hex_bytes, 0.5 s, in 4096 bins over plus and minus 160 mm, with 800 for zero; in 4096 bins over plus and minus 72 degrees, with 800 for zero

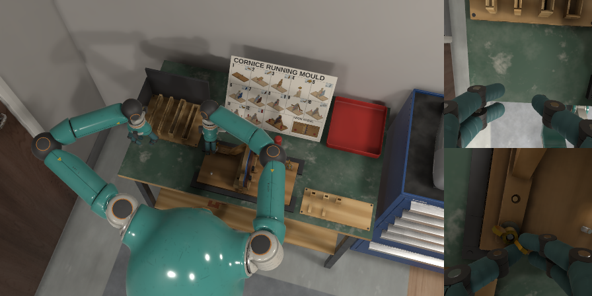R -100 1660 813, -3 98 -18, -1 -18 -98, 0, tips 0 -4 141, 12 9 143, -12 18 146. L -346 1541 786, 0 100 0, 96 0 -26, 28, tips 0 23 146, 12 -22 147, -12 -22 147. Base. Camera 1718, -3 90 44, 100 3 0

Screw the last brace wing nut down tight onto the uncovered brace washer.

7ED7BF7F580D7A5A0DFFF800800800800800800800800800800800800800800800C71800800800800800800800800800800800800
